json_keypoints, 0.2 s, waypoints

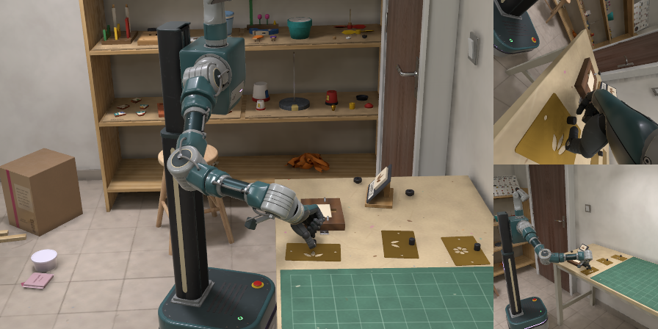R 478 -486 13, 51 11 -85, -19 98 1, 14, tips 17 26 106, 17 67 107, 7 44 74, -10 40 66, -21 39 59. Base. Camera 820 -2098 960, -28 87 -40, 95 29 -4
{"arm": {"points": [417.2, -498.8, 115.8, 481.5, -502.6, 13.1, 475.1, -469.0, 13.5], "thumb": [16.8, 26.4, 105.7], "index": [17.3, 67.5, 107.3], "middle": [6.6, 43.6, 73.9], "ring": [-10.0, 40.2, 65.7], "little": [-21.4, 39.0, 59.2]}, "base": [0.0, 0.0, 0.000]}

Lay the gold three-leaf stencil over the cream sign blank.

{"arm": {"points": [419.4, -498.1, 108.7, 483.4, -500.5, 6.1, 477.5, -469.9, 6.4], "thumb": [17.8, 29.4, 106.7], "index": [18.3, 63.5, 108.3], "middle": [6.3, 43.6, 74.8], "ring": [-10.1, 40.8, 66.0], "little": [-21.2, 39.0, 59.0]}, "base": [0.1, 0.0, 0.000]}
